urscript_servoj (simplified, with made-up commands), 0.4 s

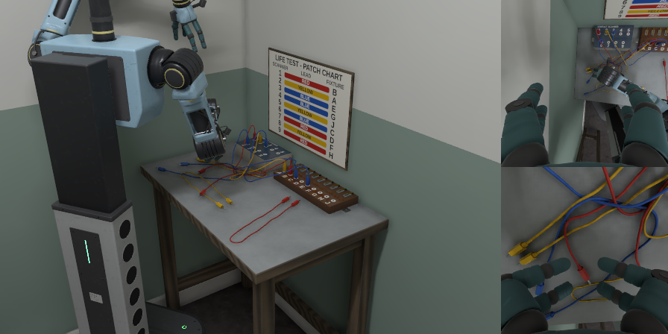R joints 15 8 -29 89 14 -98 160, 439 -118 41, 0 1 -100, -67 -75 -1, 30, tips 19 -23 109, 19 23 109, -19 23 109, -19 -23 109. L joints 155 -7 -126 80 -32 71 -64, 446 -61 500, 29 2 -96, -51 -84 -17, 112, tips 19 66 131, 19 -66 131, -19 -66 131, -19 66 131. Torso joints 794. Base. Camera -1132 -926 853, 84 34 -43, 37 -93 -2
right: servoj([0.2645, 0.1325, -0.5002, 1.5494, 0.2479, -1.7133, 2.7990])
right: rq_move(186)
right: set_thumb([0.019, -0.023, 0.109])
right: set_index([0.019, 0.023, 0.109])
right: set_middle([-0.019, 0.023, 0.109])
right: set_ring([-0.019, -0.023, 0.109])
left: servoj([2.7024, -0.1154, -2.2022, 1.3996, -0.5529, 1.2464, -1.1086])
left: rq_move(0)
left: set_thumb([0.019, 0.066, 0.131])
left: set_index([0.019, -0.066, 0.131])
left: set_middle([-0.019, -0.066, 0.131])
left: set_ring([-0.019, 0.066, 0.131])
set_torso([0.794])
set_base([0.000, 0.000, 0.0000])

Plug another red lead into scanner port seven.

right: servoj([0.3165, 0.1533, -0.5695, 1.5126, 0.3056, -1.7063, 2.5711])
right: set_thumb([0.019, -0.023, 0.110])
right: set_index([0.019, 0.024, 0.109])
right: set_middle([-0.019, 0.024, 0.109])
